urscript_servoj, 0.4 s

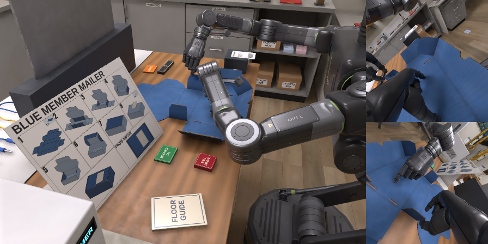R joints 88 31 -66 68 102 -76 -60, 602 -125 88, 17 0 -99, 0 100 0, 12, tips 15 28 125, 15 66 125, 7 44 74, -10 40 66, -21 39 59. L joints 77 28 -70 94 90 -69 -30, 473 3 13, 1 0 -100, -1 100 0, 69, tips 15 10 122, 15 -104 124, 6 -43 74, -10 -40 66, -21 -39 60. Torso joints 222. Base. Camera 299 948 637, 25 -77 -59, -95 -31 0
servoj([1.5279, 0.5439, -1.1606, 1.1916, 1.7758, -1.3335, -1.0387]) # right
rq_move(222) # right
set_thumb([0.015, 0.028, 0.125]) # right
set_index([0.015, 0.066, 0.125]) # right
set_middle([0.007, 0.044, 0.074]) # right
set_ring([-0.010, 0.040, 0.066]) # right
set_little([-0.021, 0.039, 0.059]) # right
servoj([1.3432, 0.4850, -1.2214, 1.6392, 1.5776, -1.1983, -0.5156]) # left
rq_move(72) # left
set_thumb([0.015, 0.010, 0.122]) # left
set_index([0.015, -0.104, 0.124]) # left
set_middle([0.006, -0.043, 0.074]) # left
set_ring([-0.010, -0.040, 0.066]) # left
set_little([-0.021, -0.039, 0.060]) # left
set_torso([0.222])
set_base([0.000, 0.000, 0.0000])

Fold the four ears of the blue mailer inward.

servoj([1.4813, 0.5452, -1.1614, 1.1892, 1.7579, -1.3005, -1.0660]) # right
rq_move(221) # right
set_middle([0.006, 0.044, 0.074]) # right
set_ring([-0.010, 0.040, 0.065]) # right
servoj([1.3421, 0.4752, -1.2457, 1.6263, 1.5570, -1.2132, -0.5128]) # left
rq_move(112) # left
set_thumb([0.013, 0.008, 0.123]) # left
set_index([0.017, -0.091, 0.127]) # left
set_ring([-0.010, -0.040, 0.067]) # left
set_base([0.000, 0.000, -0.0001])
